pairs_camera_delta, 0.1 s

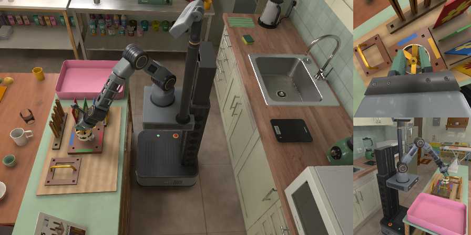R -523 41 1425, -68 33 65, 24 -75 62, 32. Base. Camera 1336, 7 -62 -78

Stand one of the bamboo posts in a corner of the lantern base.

position x=-10 y=-20 z=-24 rotation rx=+0.1 ry=-1.0 rz=-1.2 grip=+8 | base forward=+0 left=+0 turn_left=+0.0
